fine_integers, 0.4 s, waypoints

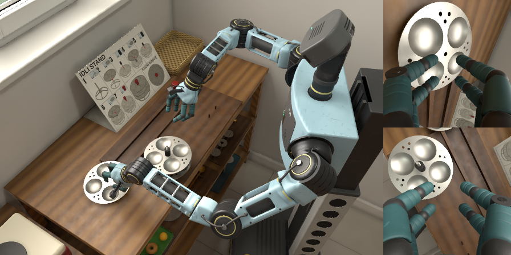R 499 -69 217, 39 20 -90, 64 -76 11, 36, tips 19 -26 131, 19 26 131, -19 26 131, -19 -26 131. L 691 151 73, 60 -27 -75, 74 -17 65, 24, tips 18 20 131, 19 -20 131, -19 -20 131, -19 20 131. Base. Camera 304 780 1127, 11 -65 -75, -99 -16 0
49854,-6868,21674,-28177,-10738,-6959,3585,1860,-2592,13141,1857,2613,13138,-1857,2597,13140,-1857,-2586,13140,69131,15095,7272,19706,14982,4394,2363,1844,1983,13063,1857,-2001,13121,-1857,-1994,13088,-1857,2001,13136,0,0,0

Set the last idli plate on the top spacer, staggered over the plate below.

44959,-21742,24530,-30401,-10778,-6814,3547,1860,-2598,13138,1857,2622,13132,-1857,2607,13134,-1857,-2563,13153,70025,14745,7214,19664,15325,4628,2399,1843,1997,13068,1857,-2019,13154,-1857,-2028,13069,-1857,1995,13141,2,-3,2
